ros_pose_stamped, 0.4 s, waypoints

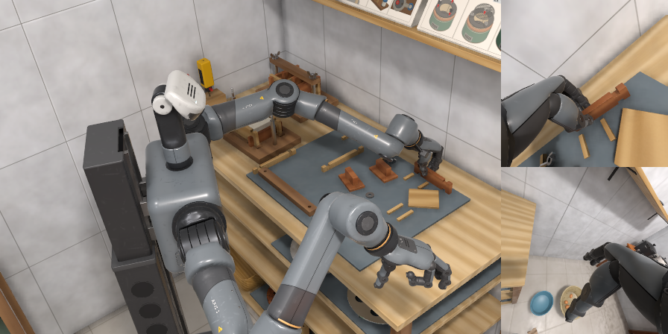R 463 -444 286, 1 -1 -100, 98 -20 1, 96, tips 17 -13 122, 29 106 123, 6 107 125, -13 40 67. L 783 149 46, 1 2 -100, -94 -35 -1, 10, tips 17 -32 124, 25 -58 125, 6 -59 125, -13 -40 67. Base. Camera 122 -1146 1163, 7 80 -60, 98 -17 -12
right_pose: {position: {x: 0.4627, y: -0.4438, z: 0.2857}, orientation: {x: 0.774, y: 0.633, z: 0.001, w: 0.005}}
right_gripper: {position: 0.0960}
right_thumb: {thumb_x: 0.0168, thumb_y: -0.0129, thumb_z: 0.1218}
right_index: {index_x: 0.0291, index_y: 0.1060, index_z: 0.1235}
right_middle: {middle_x: 0.0056, middle_y: 0.1070, middle_z: 0.1246}
right_ring: {ring_x: -0.0131, ring_y: 0.0401, ring_z: 0.0670}
left_pose: {position: {x: 0.7832, y: 0.1494, z: 0.0464}, orientation: {x: -0.823, y: 0.568, z: 0.002, w: 0.009}}
left_gripper: {position: 0.0096}
left_thumb: {thumb_x: 0.0167, thumb_y: -0.0325, thumb_z: 0.1243}
left_index: {index_x: 0.0245, index_y: -0.0585, index_z: 0.1252}
left_middle: {middle_x: 0.0056, middle_y: -0.0588, middle_z: 0.1251}
left_ring: {ring_x: -0.0131, ring_y: -0.0403, ring_z: 0.0666}
base: {forward: 0.0000, left: 0.0000, turn_left: 0.000}

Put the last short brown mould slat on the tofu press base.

right_pose: {position: {x: 0.4628, y: -0.4437, z: 0.2857}, orientation: {x: 0.774, y: 0.633, z: 0.001, w: 0.005}}
right_thumb: {thumb_x: 0.0168, thumb_y: -0.0127, thumb_z: 0.1219}
right_ring: {ring_x: -0.0129, ring_y: 0.0401, ring_z: 0.0669}
left_pose: {position: {x: 0.7833, y: 0.1494, z: 0.0485}, orientation: {x: -0.823, y: 0.568, z: 0.002, w: 0.008}}
left_gripper: {position: 0.0000}
left_thumb: {thumb_x: 0.0188, thumb_y: -0.0556, thumb_z: 0.1159}
left_index: {index_x: 0.0236, index_y: -0.0498, index_z: 0.1209}
left_middle: {middle_x: 0.0056, middle_y: -0.0482, middle_z: 0.1201}
left_ring: {ring_x: -0.0131, ring_y: -0.0403, ring_z: 0.0626}
